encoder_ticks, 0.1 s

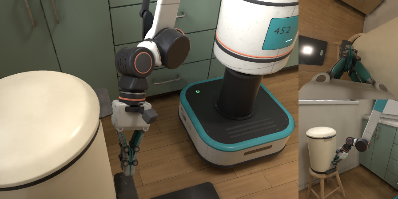R joints 65 73 165 25 64 107, 412 -606 561, 52 -25 -82, -4 -96 26, 0. Torso joints 10. Camera 789 -654 1138, -70 20 -69, 29 96 -1
2791,2877,3926,2327,2773,3263,0,10

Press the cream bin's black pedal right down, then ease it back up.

2789,2913,3928,2323,2774,3241,0,10
